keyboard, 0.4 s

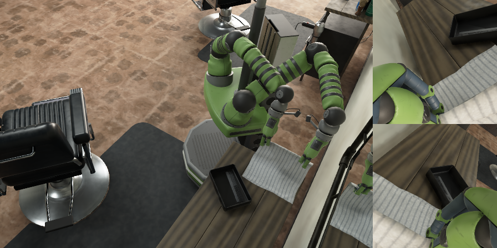R 397 1095 850, 10 99 14, -58 17 -80, 0, tips 14 34 146, 23 46 144, 6 47 144. L 546 1095 744, 10 99 14, 58 -17 80, 0, tips 14 -34 146, 24 -46 144, 6 -48 143. Camera 2048, 1 75 66, 100 -2 0

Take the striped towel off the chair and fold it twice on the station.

R> a25 f10 s32 i3 q5 l2 L> a24 f10 s30 i4 q1 l3
